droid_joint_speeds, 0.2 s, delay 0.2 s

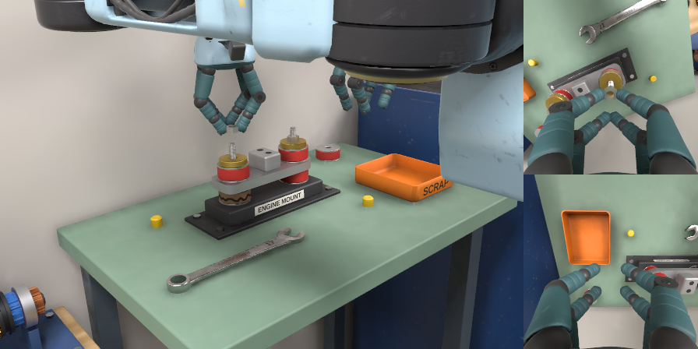R joints 124 44 -124 111 -70 73 147, 442 -174 149, 0 0 -100, 0 100 0, 27, tips 19 -21 131, 19 21 131, -19 21 131, -19 -21 131. L joints 93 20 -89 81 -88 92 128, 510 50 147, 0 0 -100, 40 92 0, 13, tips 19 14 131, 19 -15 131, -19 -7 130, -19 6 130. Torso joints 702. Base. Camera -119 495 346, 73 -59 -35, -64 -77 -4

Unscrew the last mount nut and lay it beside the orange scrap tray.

[-0.24, -0.61, 0.20, -0.58, 0.17, -0.01, 0.03, 0.81, 0.000, 0.009, -0.003, 0.000, -0.017, -0.002, 0.000, -0.019, -0.008, 0.000, 0.017, -0.005, -0.01, 0.50, 0.01, 0.33, -0.01, -0.01, 0.18, 1.00, 0.000, 0.000, 0.000, 0.000, 0.000, 0.000, 0.000, 0.000, 0.000, 0.000, 0.000, 0.000, 0.000, 0.000, 0.000, 0.00]
